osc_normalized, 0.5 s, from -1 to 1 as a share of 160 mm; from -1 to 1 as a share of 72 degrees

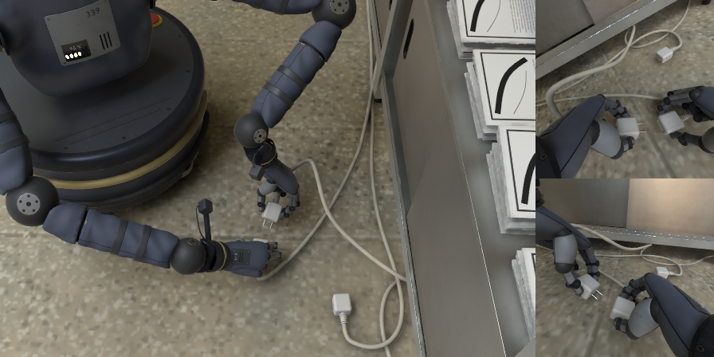R 492 187 44, -36 44 -82, 63 76 13, 32, tips 14 22 124, 23 70 125, 5 69 125, -10 41 58, -22 41 53. L 430 249 71, 7 -36 -93, -50 -82 27, 31, tips 14 -27 124, 24 -73 125, 7 -75 125, -10 -43 56, -22 -42 51. Camera 1080 -137 1273, -50 29 -82, 48 88 2

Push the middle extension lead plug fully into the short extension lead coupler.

[0.030, -0.023, 0.005, 0.045, 0.136, -0.067, 0.63, 0.000, 0.000, 0.000, 0.000, 0.000, 0.000, 0.000, 0.000, 0.000, 0.001, 0.004, -0.008, -0.002, 0.005, -0.011, 0.032, -0.049, 0.069, 0.001, -0.029, 0.027, 0.65, 0.000, 0.000, 0.000, 0.000, 0.000, 0.000, 0.000, 0.000, 0.000, 0.000, 0.000, 0.000, 0.000, 0.000, 0.000]
